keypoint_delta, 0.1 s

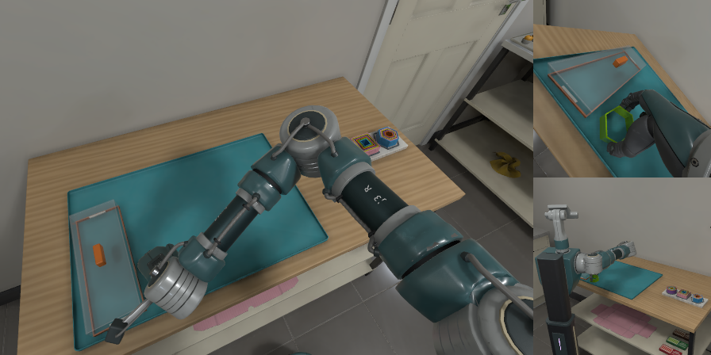R -209 643 183, 0 100 1, -71 0 71, 66, tips 15 5 124, 24 87 125, 7 87 126, -10 40 66, -21 39 59. Base. Camera 1493, 2 80 60, 100 -3 0

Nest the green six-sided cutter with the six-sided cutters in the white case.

R500500500490500511511500490t500504500i500499500m500499499r500500500l500500499 B500500500
